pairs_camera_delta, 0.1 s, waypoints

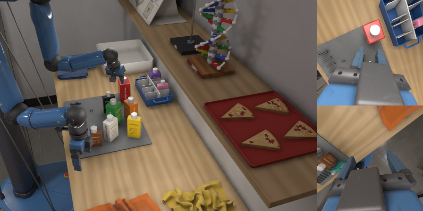R -308 215 1271, -4 80 59, -18 58 -80, 94. L -227 -144 1779, 7 50 87, 97 18 -18, 37. Base. Camera 1133, 4 -80 -59

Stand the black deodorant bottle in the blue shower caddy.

R: position x=+0 y=+0 z=+0 | L: position x=-40 y=+36 z=-35 rotation rx=+2.0 ry=-4.3 rz=-3.7 | base forward=+0 left=+0 turn_left=-0.1
